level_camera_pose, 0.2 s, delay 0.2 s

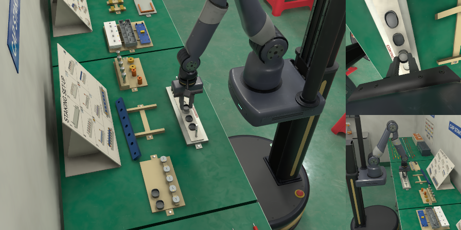R 51 1076 1122, -1 100 0, -97 -1 -25, 25. Base. Camera 1925, 0 71 71, 100 0 0
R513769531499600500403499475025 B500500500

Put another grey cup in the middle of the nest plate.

R513771531499600500403499476000
